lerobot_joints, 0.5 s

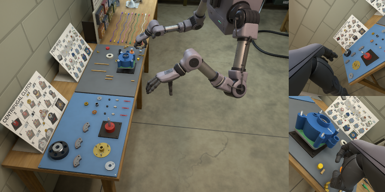R joints -8 24 98 13 -52 14, 447 -427 98, 2 -4 -100, 99 -14 2, 10, tips 16 29 109, 22 64 109, 5 43 74, -11 40 66, -27 37 59. L joints 12 34 126 25 -82 1, 523 386 388, 26 20 -94, -95 24 -21, 96, tips 15 12 123, 26 -105 124, 5 -106 125, -16 -106 122, -40 -102 103. Torso joints 718. Base. Camera 787 1218 1213, -16 -69 -70, -98 22 0
{"right_j1.pos": -8.0, "right_j2.pos": 24.0, "right_j3.pos": 97.7, "right_j4.pos": 13.0, "right_j5.pos": -52.1, "right_j6.pos": 14.2, "right_grip.pos": 10, "right_thumb_x.pos": 15.5, "right_thumb_y.pos": 29.1, "right_thumb_z.pos": 108.5, "right_index_x.pos": 22.4, "right_index_y.pos": 64.0, "right_index_z.pos": 109.0, "right_middle_x.pos": 5.0, "right_middle_y.pos": 43.4, "right_middle_z.pos": 74.4, "right_ring_x.pos": -11.3, "right_ring_y.pos": 40.1, "right_ring_z.pos": 65.7, "right_little_x.pos": -27.0, "right_little_y.pos": 37.5, "right_little_z.pos": 59.5, "left_j1.pos": 11.5, "left_j2.pos": 34.4, "left_j3.pos": 126.1, "left_j4.pos": 25.3, "left_j5.pos": -82.0, "left_j6.pos": 1.5, "left_grip.pos": 100, "left_thumb_x.pos": 15.0, "left_thumb_y.pos": 12.0, "left_thumb_z.pos": 123.1, "left_index_x.pos": 25.9, "left_index_y.pos": -105.4, "left_index_z.pos": 124.4, "left_middle_x.pos": 5.0, "left_middle_y.pos": -106.2, "left_middle_z.pos": 125.3, "left_ring_x.pos": -16.1, "left_ring_y.pos": -106.3, "left_ring_z.pos": 121.7, "left_little_x.pos": -39.7, "left_little_y.pos": -102.0, "left_little_z.pos": 103.2, "t1.pos": 717.7, "forward.pos": 0.0, "left.pos": 0.0, "turn_left.pos": 0.0}

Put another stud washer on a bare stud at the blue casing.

{"right_j1.pos": -8.4, "right_j2.pos": 33.7, "right_j3.pos": 80.8, "right_j4.pos": 23.8, "right_j5.pos": -35.5, "right_j6.pos": 19.4, "right_grip.pos": 11, "right_thumb_x.pos": 15.5, "right_thumb_y.pos": 28.1, "right_thumb_z.pos": 108.2, "right_index_x.pos": 22.4, "right_index_y.pos": 64.6, "right_index_z.pos": 109.1, "right_middle_x.pos": 5.0, "right_middle_y.pos": 43.4, "right_middle_z.pos": 74.8, "right_ring_x.pos": -11.4, "right_ring_y.pos": 40.5, "right_ring_z.pos": 65.5, "right_little_x.pos": -27.2, "right_little_y.pos": 37.2, "right_little_z.pos": 59.3, "left_j1.pos": 11.6, "left_j2.pos": 34.4, "left_j3.pos": 126.1, "left_j4.pos": 25.2, "left_j5.pos": -82.1, "left_j6.pos": 1.4, "left_grip.pos": 100, "left_thumb_x.pos": 15.0, "left_thumb_y.pos": 12.0, "left_thumb_z.pos": 123.1, "left_index_x.pos": 25.9, "left_index_y.pos": -105.4, "left_index_z.pos": 124.4, "left_middle_x.pos": 5.0, "left_middle_y.pos": -106.2, "left_middle_z.pos": 125.3, "left_ring_x.pos": -16.1, "left_ring_y.pos": -106.3, "left_ring_z.pos": 121.7, "left_little_x.pos": -39.7, "left_little_y.pos": -102.0, "left_little_z.pos": 103.2, "t1.pos": 717.8, "forward.pos": 0.1, "left.pos": 0.1, "turn_left.pos": 0.0}
